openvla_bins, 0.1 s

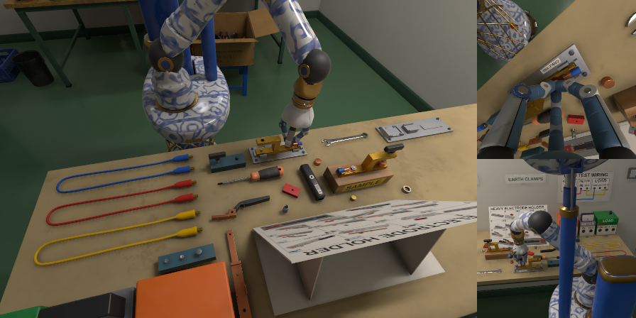R 163 -57 730, -6 63 77, 59 64 -48, 0, tips 0 -8 145, 6 1 144, -5 2 144. Base. Camera 583, 1 -62 -78

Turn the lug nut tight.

128 127 127 125 145 155 0 128 131 126 124 127 125 132 127 125 128 128 128
